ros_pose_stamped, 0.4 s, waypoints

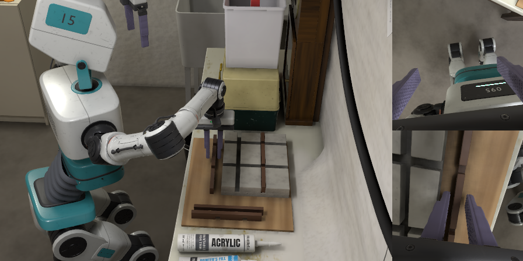R 390 -291 909, 0 0 -100, -87 49 0, 26. L 291 92 1194, 0 0 -100, 0 -100 0, 128. Base. Camera -203 -1470 2055, 32 71 -62, 90 -43 -2
right_pose: {position: {x: 0.3896, y: -0.2905, z: 0.9087}, orientation: {x: 0.506, y: -0.862, z: 0.001, w: 0.002}}
right_gripper: {position: 0.0260}
left_pose: {position: {x: 0.2910, y: 0.0921, z: 1.1938}, orientation: {x: 1.000, y: 0.001, z: 0.000, w: 0.001}}
left_gripper: {position: 0.1280}
base: {forward: 0.0000, left: 0.0000, turn_left: 0.000}

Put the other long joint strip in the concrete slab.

right_pose: {position: {x: 0.3896, y: -0.2904, z: 0.9015}, orientation: {x: 0.502, y: -0.865, z: -0.002, w: 0.003}}
right_gripper: {position: 0.0000}
base: {forward: 0.0001, left: 0.0000, turn_left: 0.001}
